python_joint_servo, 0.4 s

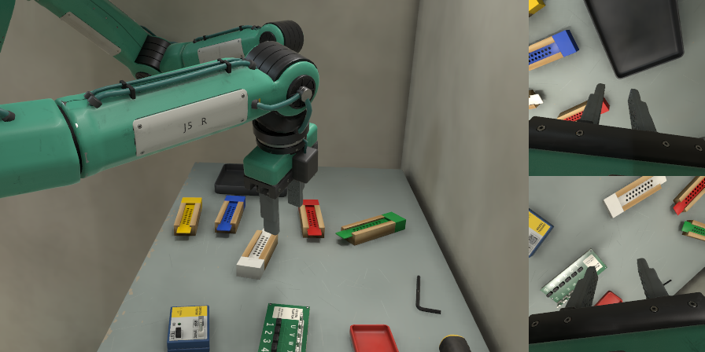R joints 54 36 -56 86 72 -84 68, 656 -186 976, 4 30 -95, 48 83 29, 54. L joints 42 26 -40 87 45 -106 2, 633 220 947, 0 1 -100, 55 83 0, 33. Torso joints 769. Camera 667 -887 1304, -5 93 -37, 100 6 2
right.servo_j([0.938, 0.621, -0.979, 1.496, 1.258, -1.465, 1.195])
right.gripper.move(0.054)
left.servo_j([0.739, 0.460, -0.700, 1.526, 0.785, -1.847, 0.029])
left.gripper.move(0.033)
torso.move(0.769)

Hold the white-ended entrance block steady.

right.servo_j([0.714, 0.630, -0.822, 1.531, 1.360, -1.235, 1.554])
left.servo_j([0.802, 0.345, -0.888, 1.464, 0.798, -1.765, -0.384])
